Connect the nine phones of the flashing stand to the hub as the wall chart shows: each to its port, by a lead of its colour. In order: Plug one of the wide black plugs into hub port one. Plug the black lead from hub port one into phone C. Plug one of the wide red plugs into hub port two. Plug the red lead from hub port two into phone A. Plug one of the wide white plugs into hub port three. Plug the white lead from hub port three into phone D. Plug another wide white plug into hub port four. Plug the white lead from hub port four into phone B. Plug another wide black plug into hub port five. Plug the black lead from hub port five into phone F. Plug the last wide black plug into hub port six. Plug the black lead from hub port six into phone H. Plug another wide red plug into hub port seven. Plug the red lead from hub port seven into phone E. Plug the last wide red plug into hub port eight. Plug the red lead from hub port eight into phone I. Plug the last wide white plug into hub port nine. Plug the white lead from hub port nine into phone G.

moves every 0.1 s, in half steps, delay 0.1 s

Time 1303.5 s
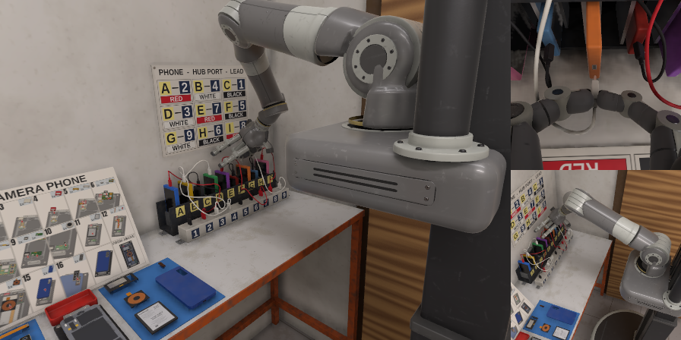C515 R482571562452576545427494432001t500486656i530626656m500510659r470626655e493461454

hold
R502502501
R503504499498500499500
R503506499498498499500
R503506499497498501500
R503508499
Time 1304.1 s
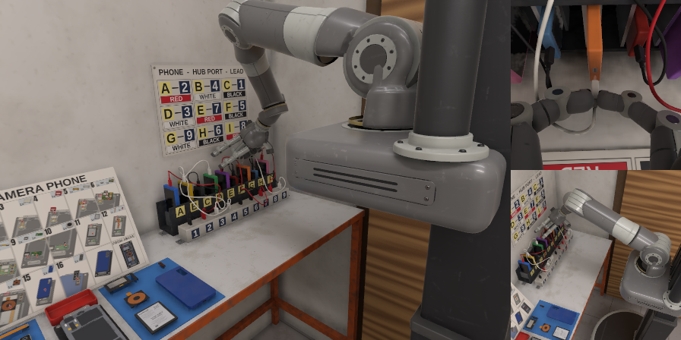C515 R482572562453576544427494432001t500486656i530626656m500510659r470626655e494462454

R502508501
R500506500
hold
hold
hold
R500502500
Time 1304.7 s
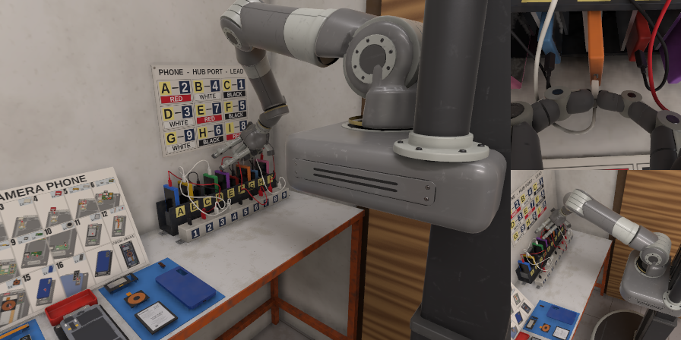C515 R482573562452577543427493432001t500486656i530626656m500510659r470626655e494463455

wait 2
R501502498
R502502497
hold
R502502497
hold
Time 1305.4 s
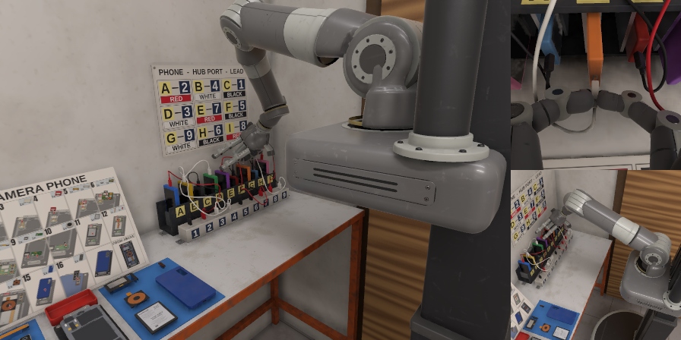C515 R483573562452577543427493432001t500486656i530626656m500510659r470626655e494463455

R502500497
R502502497
hold
hold
hold
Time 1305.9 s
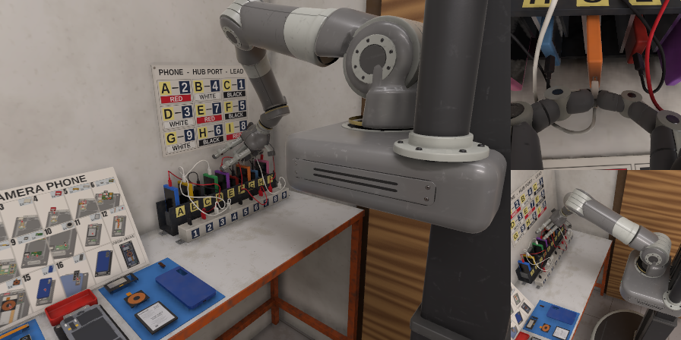C515 R483573561452576543427493432001t500486656i530626656m500510659r470626655e494462455

R501502498
hold
hold
R500504500
hold
hold
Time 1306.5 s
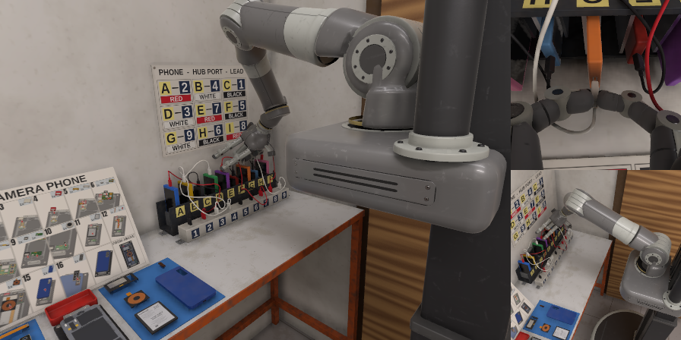C515 R483574561452576543427493432001t500486656i530626656m500510659r470626655e494462455

R500506500
R500508500
R500512500
R500512500
R500512500
hold
